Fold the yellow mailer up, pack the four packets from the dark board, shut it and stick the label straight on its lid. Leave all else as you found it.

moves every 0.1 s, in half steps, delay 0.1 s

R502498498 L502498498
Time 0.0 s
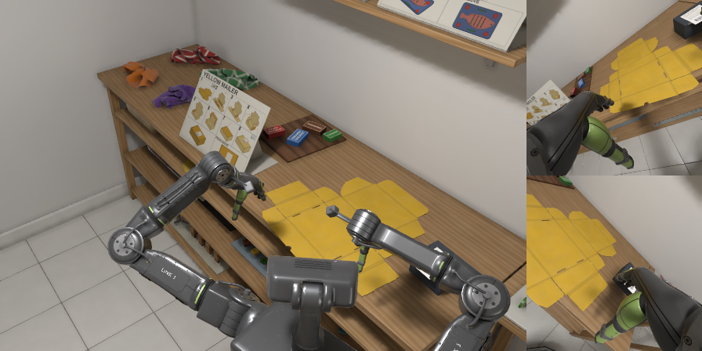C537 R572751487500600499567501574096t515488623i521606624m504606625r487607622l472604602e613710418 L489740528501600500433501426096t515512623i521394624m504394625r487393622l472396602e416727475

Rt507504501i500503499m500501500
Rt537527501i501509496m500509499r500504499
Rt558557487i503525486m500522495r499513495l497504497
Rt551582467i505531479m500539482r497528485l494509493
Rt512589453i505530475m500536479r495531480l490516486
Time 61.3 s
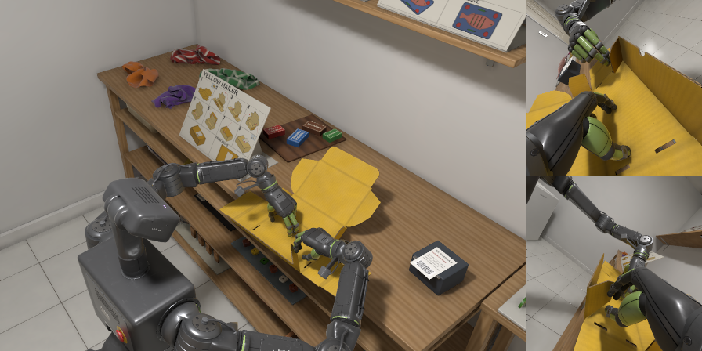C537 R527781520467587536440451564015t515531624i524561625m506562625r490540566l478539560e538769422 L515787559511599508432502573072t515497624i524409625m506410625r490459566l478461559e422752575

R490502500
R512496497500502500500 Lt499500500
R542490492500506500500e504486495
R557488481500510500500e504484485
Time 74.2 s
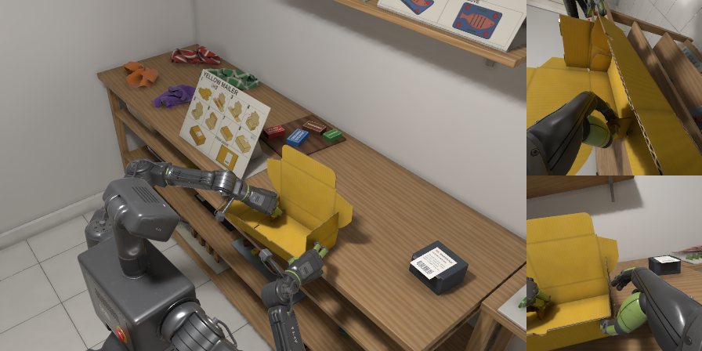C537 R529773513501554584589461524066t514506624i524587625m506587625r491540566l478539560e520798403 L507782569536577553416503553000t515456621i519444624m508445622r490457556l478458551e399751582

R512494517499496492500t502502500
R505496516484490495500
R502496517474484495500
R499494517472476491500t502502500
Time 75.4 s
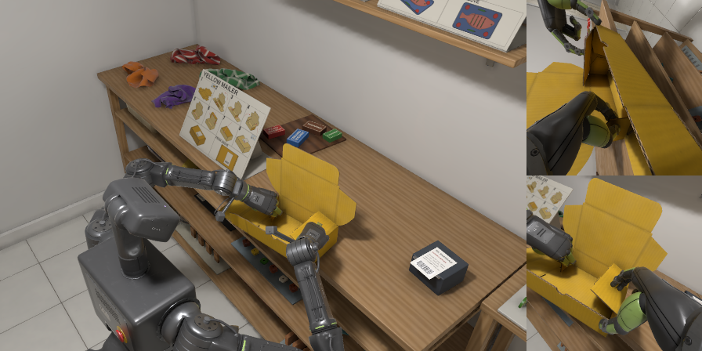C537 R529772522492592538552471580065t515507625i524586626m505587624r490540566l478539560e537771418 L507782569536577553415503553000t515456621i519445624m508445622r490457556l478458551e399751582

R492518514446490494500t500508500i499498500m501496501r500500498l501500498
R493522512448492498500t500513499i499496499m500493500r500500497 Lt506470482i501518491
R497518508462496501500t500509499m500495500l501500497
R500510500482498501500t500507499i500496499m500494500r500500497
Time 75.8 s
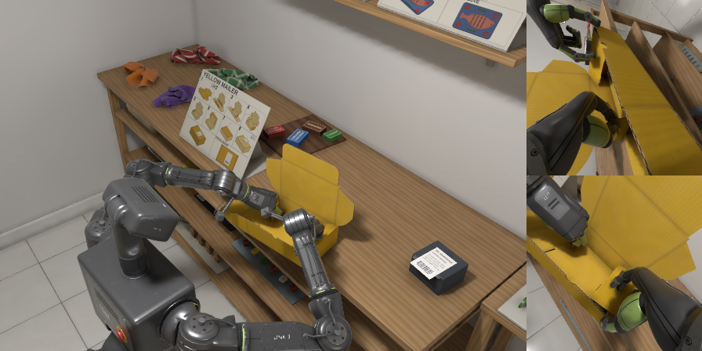C537 R528775524497600501545500589057t515512625i524583626m506585624r491540564l479539558e539761436 L506782569536577553415503553000t515456621i519445624m508445622r490457556l478458551e399751582

Ri500497500m500494500r499500497l500500497
Rt500502500m500495501
Rt501500500r500501498l500501498
Rr500501499l500501500
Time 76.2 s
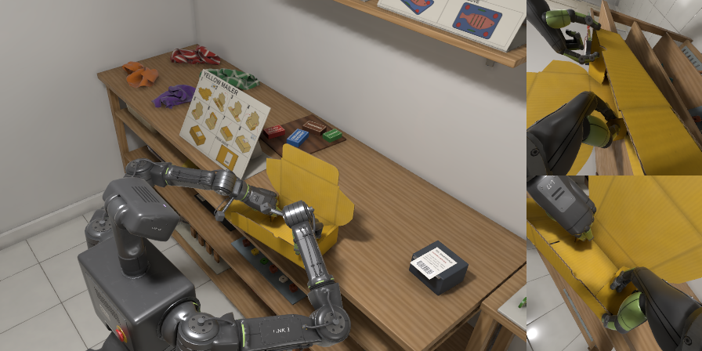C537 R528776524497600494543507590049t515516624i523578625m507581625r490540561l479539555e538759439 L506782569536577553415503553000t515456621i518445624m507445622r490457556l478458551e399751582

Rr500501501
R505502491501494498500r500500502l500500502
R506500482507480498500
R508500476505466496500t499500500i500501500r500500502
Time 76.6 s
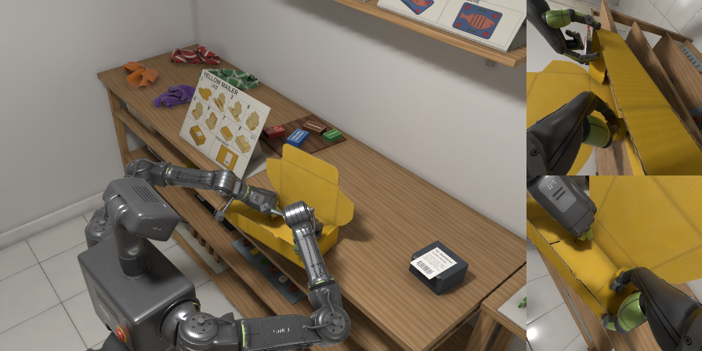C537 R528776524498600494541506591050t516515624i523578625m507581625r490541561l478540555e538759438 L506782569536577553416503553000t515456621i518445624m507445622r490457556l478458551e399751582

R513502477501456496500t499499500m499498500r500500502l500500502
R515506487496450492500t499498500i500502500m499500500l501499503
R518510493495446491500t499500500i500499500m499499500r500499503
R518510499494446488500t499505500m500498500
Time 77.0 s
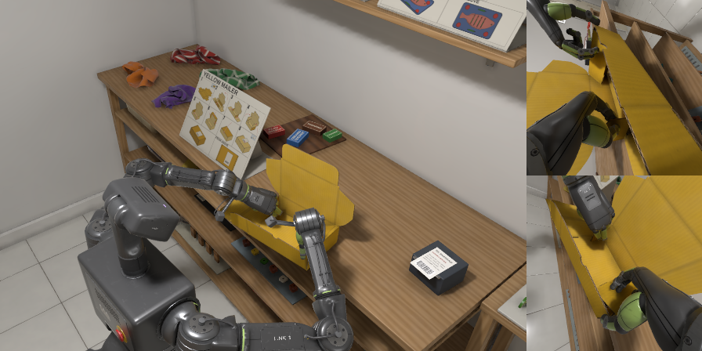C537 R530776520504600496511503599051t516514624i523579625m507581625r490541564l478540558e539761432 L506782569536577553416503553000t515456621i518445624m507445622r490457556l478458551e399751582

R519512502498446483500t500511499i500495500m500496500r500500499l500500499
R518512503500444480500t501523496i499490499m499490498r500500497l500500498
R518514503503442480500t502534490i499484497m499484496l500500497
R515514504505444481500t502538487i499484496m499482495r500500497
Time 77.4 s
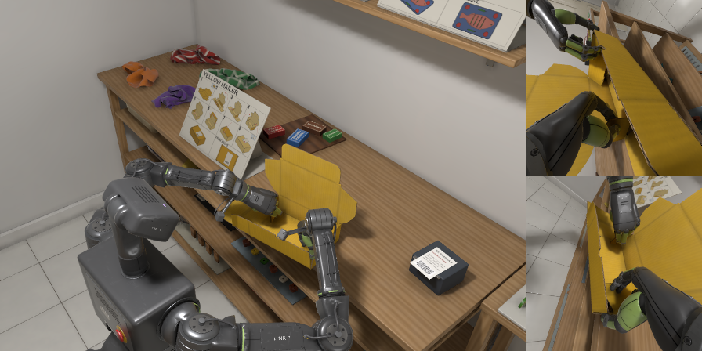C537 R534777520517599499470506595043t517518624i523574625m506578625r490540564l479539558e539761433 L506782569536577553415503553000t515456621i518445624m507445622r490457556l478458551e399751582

R511512506505450484500t503532489i499490498m500488497r500500497l501501498e500502500
R505512509505456486500l501501498
R500512510504462488500t501526491i499491498m500489497r500500497l501501498
R497514513504472491500t498524492m500491499l500500498
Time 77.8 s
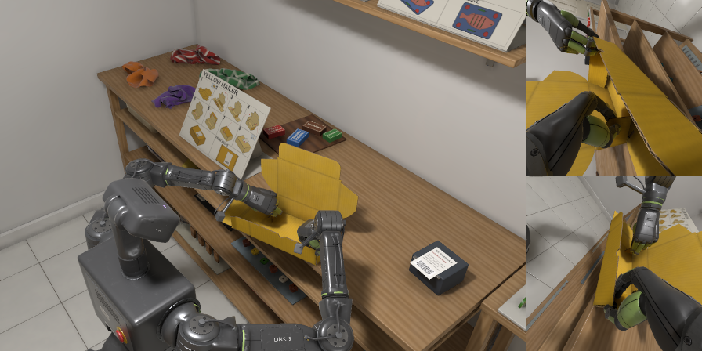C537 R537778521528595511438509578018t519531621i522563623m506566622r490540561l479540555e539761432 L506782569536577554415503553000t515456621i518444624m507446622r490457556l478458551e399751582

R496516512504482495500t497524492i500491498r500501497l500500498
Rt497530488i501490497m500493498l500500498
R495520509t496531489i501491498m499493498l500501498
R497526510498496496500t497536485i500488497m499491497r499501499 Lt505470481m498513494
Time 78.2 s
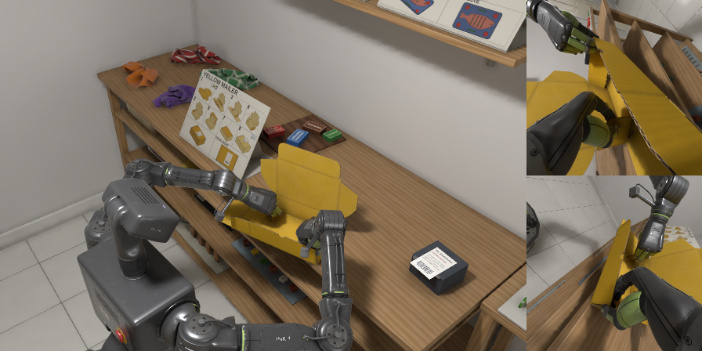C537 R537778522531594517430510570015t524529622i521560622m506560621r491541557l479540552e539761433 L506782569536577554415503553000t515456621i518444624m507446622r490457556l478458551e399751582

R499534512493496492500t497537484m499491497
R500540510492496491500t497539482i500487495m500490496r499501499l500501499
R501540508490496493500t497539482m500490496r500501499
R501540506 Lt504470482i502519490
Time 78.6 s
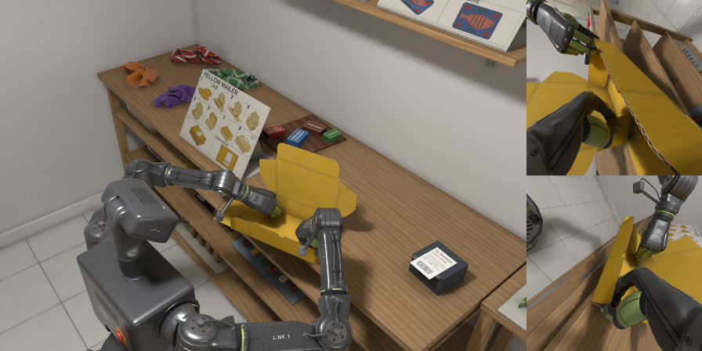C537 R537778522536592514430517570010t525530622i521555622m506557621r490542556l478541551e539760435 L506782569536577554415503553000t516456621i518444624m507446622r490457556l478458551e399752582

R502540507
R502540507498496499500
Li500518491m497513493
R505538504502496504500
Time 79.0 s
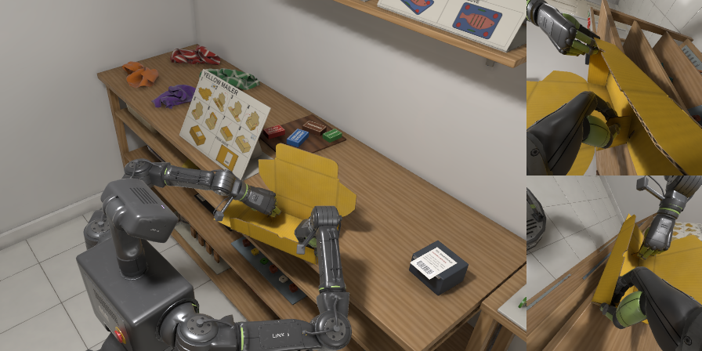C537 R537779522537592512431519570009t526530623i521553621m506555621r490542556l478542551e539760436 L506781569536576554415503553000t516456621i520444624m508446623r490457556l478458551e399752582

R506536502507496510500 Lm499511494
R509534502510496513500 Li500520490m503503499
R510532500515496514500
R508528499517496518500 Lt502471482i499519491m500509495
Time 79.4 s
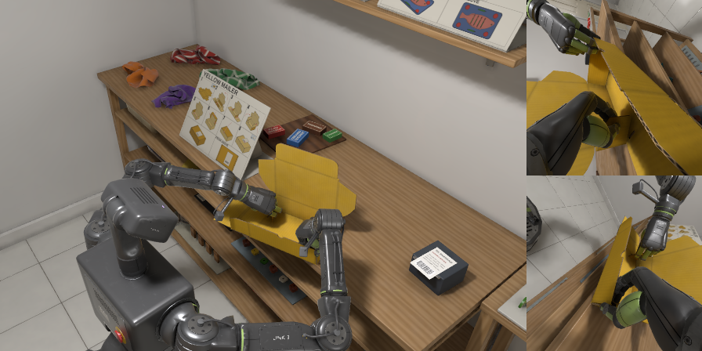C537 R538779522531593518430510570009t526531622i521554621m506556621r490542556l478542551e539763432 L506781570536576554415503553000t517456621i525442625m505446623r490457556l478458551e398751582

R506526499520496520500 Li494513495
R504526501516496515500 Lt502471484i492516493m500512493
hold
R500526507503496502500 Lt503473484i496520491
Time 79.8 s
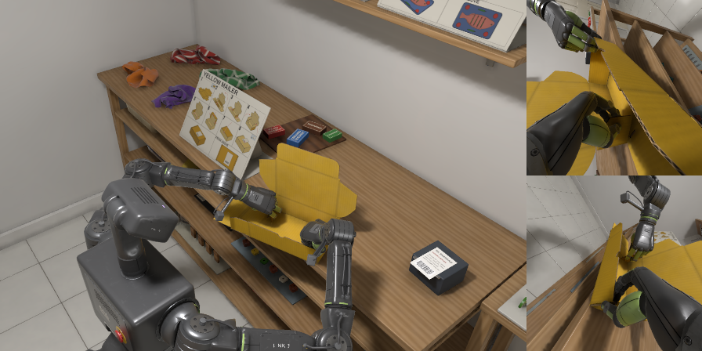C537 R538778522521594528429495570008t526535622i522556622m506558622r490542556l478542551e539766428 L506781570536576554415503553000t517455620i524442625m504447623r490457556l478458551e398752582

hold
hold
hold
R498524506t497532486i499489497r500501500
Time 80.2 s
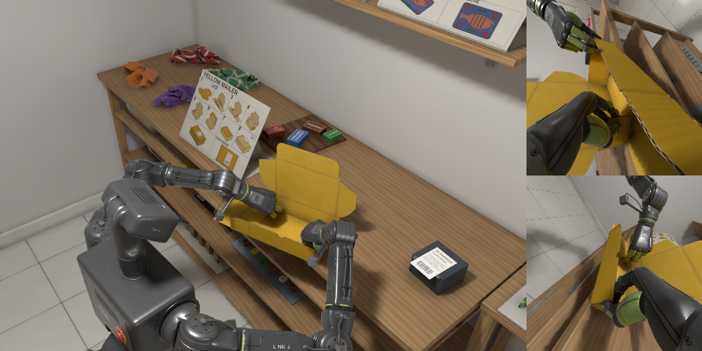C537 R539778522520594529429494570008t526535622i522556622m506559622r490542556l478542551e539766428 L506781569536577553415503553000t517456621i524442625m502448622r490457556l478458551e399751582

R498512503500498500500t497516495i500495499m499495498 Li496519491m503510494
R497500500500500500500t500499500i500500499m500501500r500499500
R504494495t500497500i500502500m500502500r500499500
R511492489503498500500t500501499i500499499m500500499
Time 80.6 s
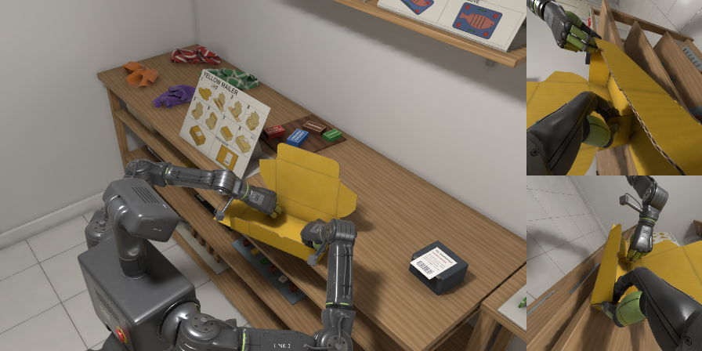C537 R538778522520594528429495570011t526533622i521558622m506560623r490542556l478542551e539766428 L506781570536577553415503553000t518456621i525442625m506447622r490457556l478458551e398751582

R514494488501490498500t499500500i500501500m500501500
R513498493497484500500t499496500i500503500m500503500
R512500501494480501500t493491501i501509501m500508501r500498503l500499501 Lt501473485i495518492m498513493
R512502507496480499500t490489502i502511502m500509502r500499506l501498505
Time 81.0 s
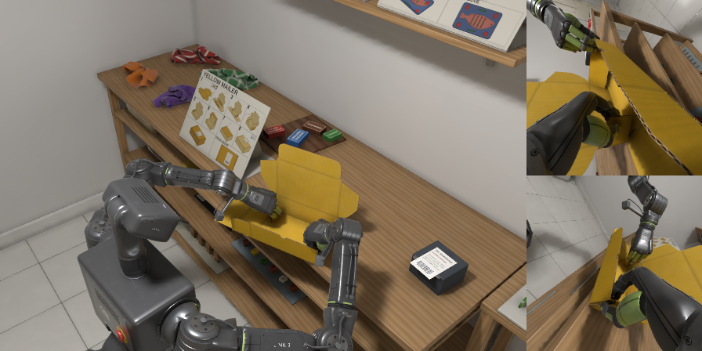C537 R541777520518594529423495564018t526531622i521564623m506564623r490542556l478542551e539765429 L506781569536577553416503553000t518455621i525442625m507447623r490457556l478458551e399751582

R514504518496484495500t491494502i503511502m500508502r500499505l500498504
R513506525497488490500i503509501m500503501r500500503l501498504
R512510530494494485500i502506500r500500502l501498503
R510512530492500484500t499500500i501503500m500498500r500500502
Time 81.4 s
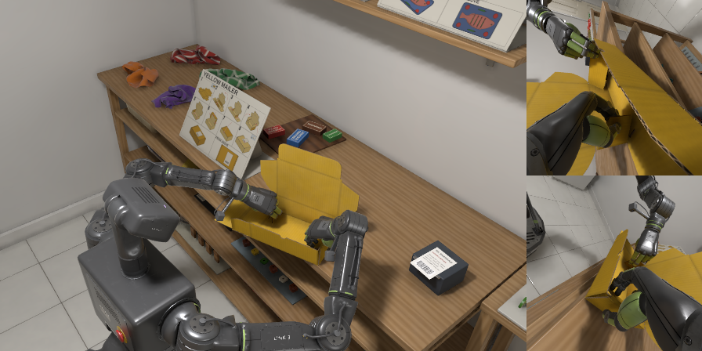C537 R544778525519594528417500555037t516522624i525577625m506573625r490540562l479539556e538763436 L506781569536577553416503554000t518455621i523442625m507447623r490457556l478458551e399751582

R509510527491500485500t499500500i499497500r500500502l500500502
R509508522491500488500i499493500m500497500r500500502
R506506512496500492500i499493500r500500502
Ri499495500m500497500r500500502l500500501
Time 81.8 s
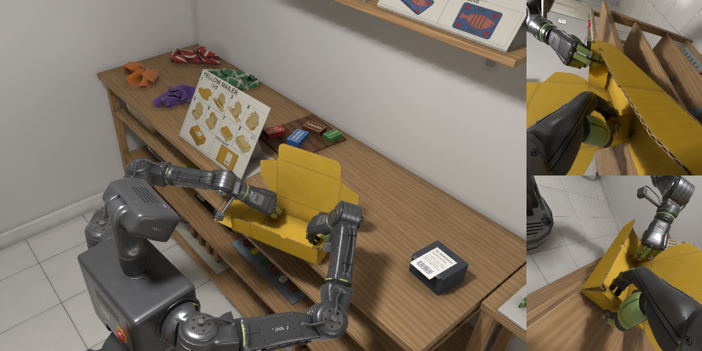C537 R546780530528593522417512554036t516522624i524575625m506572625r490540564l479538558e537760443 L506781569536577553416503554000t518455621i523442625m507447623r490457556l478458551e399751582

Ri499496500
Ri499496500l500500501
Ri499496500l500501501 Li497518492m498514492
Rt500504500i499498500
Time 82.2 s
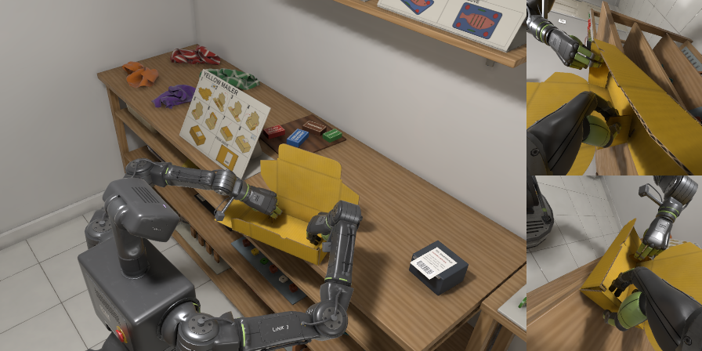C537 R546780530529593523417512554034t515522624i524573626m506570626r490540566l479538559e537760443 L506781569536577553416503554000t518455621i523442625m507447623r490457556l478458551e399751582

R502508501497500498500i500499500
R502518504495498494500t500504500 Li497517493m499513493
R503516502495498491500t499504500
R506510499496500492500t499504500
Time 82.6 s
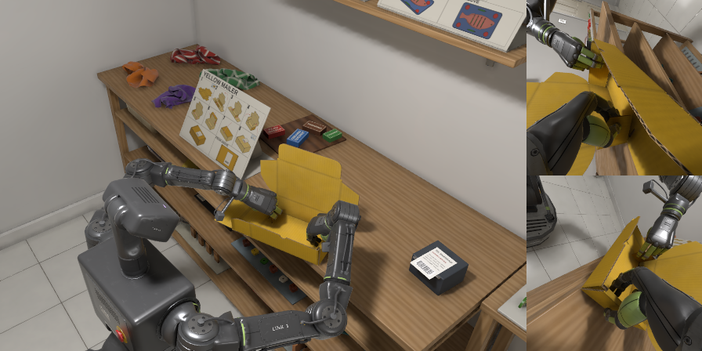C537 R546783531531593521417516553030t516526624i524572626m506570626r490540566l479539560e537760444 L506781569536577553416503553000t518455621i525442625m506447623r490457556l478458551e399751582

Rt500504500 Li496515493m498514491
R501502498498500499500t500503499i500496499m500497499
Rt501504499i499494499m500496499r500500499l500500499
Rt500504499m500495499r500500498l500500498
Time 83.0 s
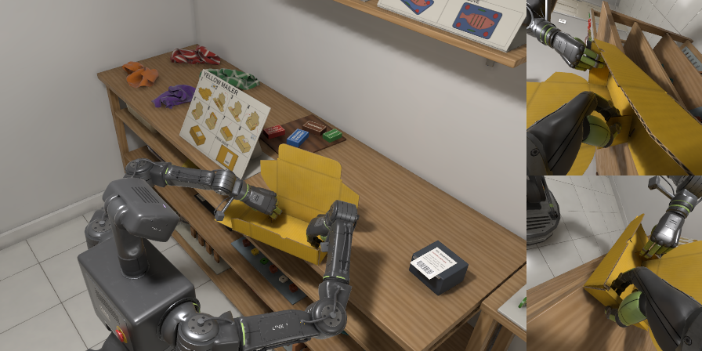C537 R547783531534592519417519553024t515531624i524571625m506569625r490540566l479539560e537760445 L506781569536577553416503553000t518455621i526442625m507447623r490457556l478458551e399751582

Rt500503499
R501500498i500496499
Rt500503499i500495499m500496499r499500499l501500499
Rt501504499
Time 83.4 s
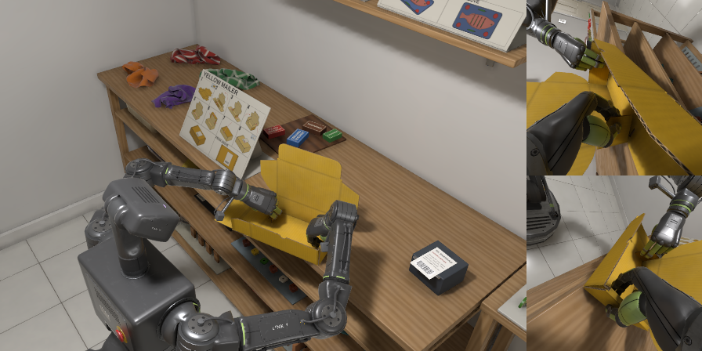C537 R547784531534592519417519553020t515533623i523569625m506567625r490540564l478539558e537760445 L506781569536577553416503553000t518455621i526442625m507447623r490457556l478458551e399751582

Rt501505499i500495499m500496499r500501498
R502496497505500506500t501506498i499495499m500496498l500501499
R506494495510500513500t501507498i499494499m499495498
R506492495512500517500t501508498i499493499m499494498l500500499e504504485
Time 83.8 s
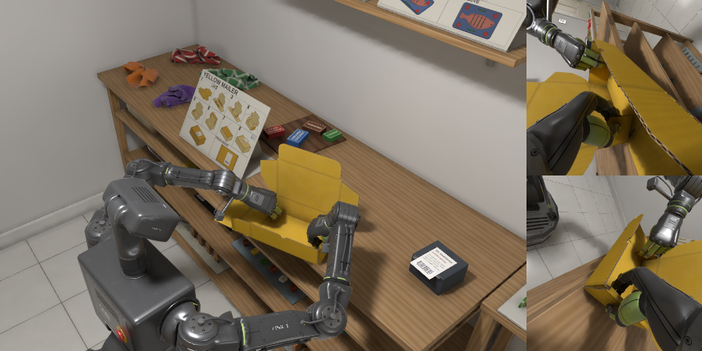C537 R547784530531593521417515553017t516535623i524568625m507566625r490541562l479540557e537760444 L506781569536577553416503553000t518455621i526442625m507447623r490457556l478458551e399751582

R506490495513500520500t501508498r500500499
R506490495514500521500t501509497i499492498m500493498l500500499
R504490495514500521500t501509497i499492498m500492497
R502492497510500513500t501510497i499491498m500491497
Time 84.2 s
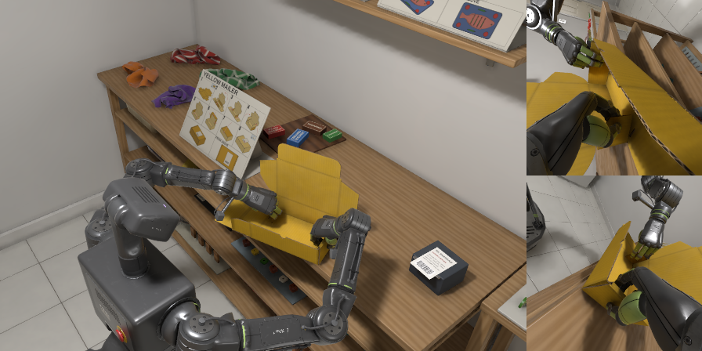C537 R547783530517594530416498554013t516538622i523566625m506565625r490541561l478540556e537762442 L506781569536577553416503553000t518455621i526442625m507447623r490457556l478458551e399751582

Rt501511497m500490497r500500499
R501494498t501512496i499491497m499490496l501500499
Rt502514495i499491497m499489496
Rt502515494i499490497m499488495
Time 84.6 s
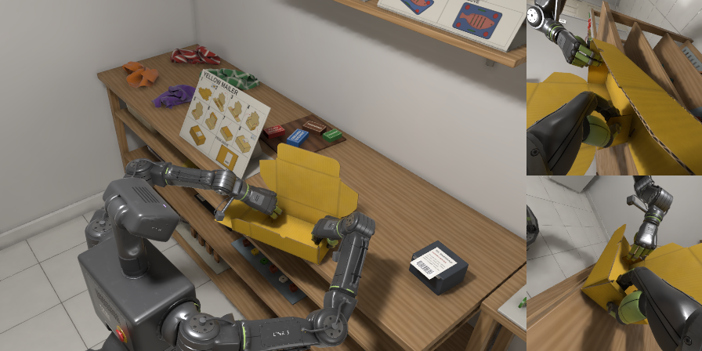C537 R547782530514594533416493554009t515539622i523563625m506563625r490541560l479540555e537764441 L506781569536577553416503553000t518455621i526442625m507447623r490457556l478458551e399751582

Rt502516494r499501499
Rt502517493i499490497m500488495l500501499
Rt502518493i498490497m500487495
Rt502519492i498489496m499486494r500500499
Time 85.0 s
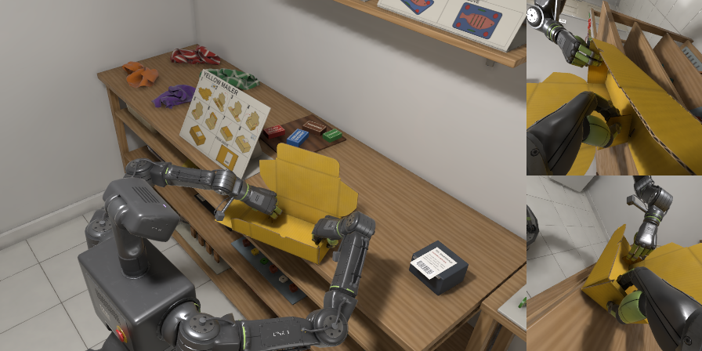C537 R548782530514594533416493554007t515540622i524562625m507562625r490542560l479541554e537764441 L506781569536577553415503553000t518455621i526442625m507447622r490457556l478458551e399751582

R492498491499508502500
R479498481499514502500t503521491i499488496m499485493l500500499
R471498475500516500500t504522490i499488496r500501499
R470494477502518501500t504523489i498487495m499484492
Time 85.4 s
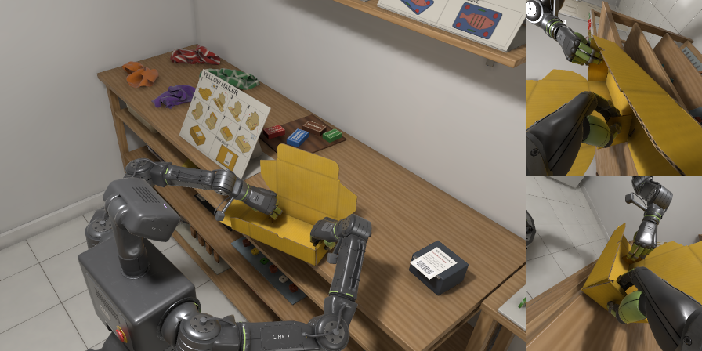C537 R545782527515594531420494559005t515541622i523560624m507561625r490541559l478541553e537765437 L506781569536577553416503554000t518455621i526442625m507447623r490457556l478458551e399751582

R469496478502518501500t504524488i498487495m498484492
R469496478500518500500t504525488i498486495m498483492r500500499
R469498481500518500500
R471498482502518501500t504526487m499482491l500500499
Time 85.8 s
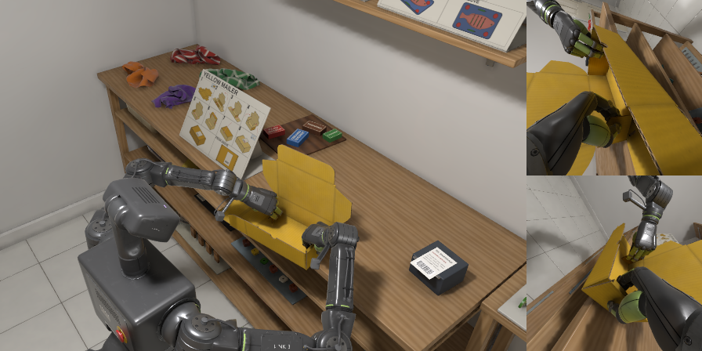C537 R539782522520594529429493570004t515541622i524560625m506561625r490542558l478541553e538768428 L507781568536577553416503554000t518455621i526442625m507446623r490457556l478458551e399751582

R480498487502512501500t505528486i497486494m499482490 Lt502474485i496514495m498515491
hold
Rt506529484i497485493m501480489r500501499
Li496514494m499514492
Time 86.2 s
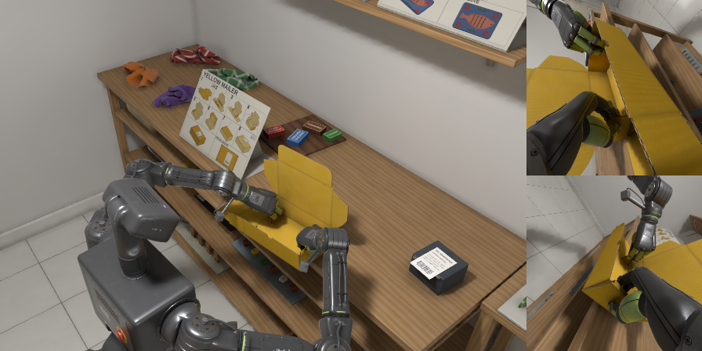C537 R535782520521594528434492574004t513542622i523559625m502561625r490542557l478541552e538769424 L506781568536577552416503554000t518455621i525442625m505446623r490457556l478458551e399751582

Rm501481489l501501499
R497498500495500496500t503522490i499488496m496485493r500501499
R497500500490498493500t502514494i499492497m495489494l500501499 Li497515494m496517489
R499506502487496490500t502509497i499495499m496491496
